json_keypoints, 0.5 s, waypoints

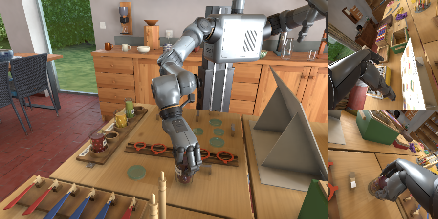R 690 -499 73, 0 0 -100, 98 18 0, 44, tips 17 14 123, 26 75 124, 6 75 125, -13 40 59. L 590 -44 384, 0 0 -100, -100 0 0, 96, tips 17 13 122, 29 -106 123, 6 -107 125, -18 -107 121. Base. Camera 1136 -673 458, -88 22 -41, 25 97 0
{"right": {"points": [690.2, -498.7, 193.2, 657.9, -504.6, 73.4, 721.3, -493.0, 73.1], "thumb": [16.6, 14.0, 123.4], "index": [26.1, 75.1, 124.3], "middle": [5.6, 74.9, 124.5], "ring": [-13.3, 40.3, 59.0]}, "left": {"points": [590.0, -44.5, 503.5, 531.9, -44.5, 383.6, 647.9, -44.4, 383.5], "thumb": [16.9, 12.6, 122.0], "index": [29.1, -106.0, 123.5], "middle": [5.6, -106.9, 124.6], "ring": [-18.0, -107.0, 121.0]}, "base": [0.0, 0.0, 0.000]}

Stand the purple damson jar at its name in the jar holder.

{"right": {"points": [585.9, -513.6, 234.8, 561.4, -520.0, 114.9, 609.5, -506.8, 114.8], "thumb": [18.6, 34.7, 119.9], "index": [25.1, 64.3, 122.4], "middle": [5.6, 64.1, 121.7], "ring": [-13.3, 41.7, 57.5]}, "left": {"points": [588.5, -44.4, 504.2, 530.6, -44.4, 384.2, 646.6, -44.4, 384.2]}, "base": [-0.2, 0.0, 0.000]}
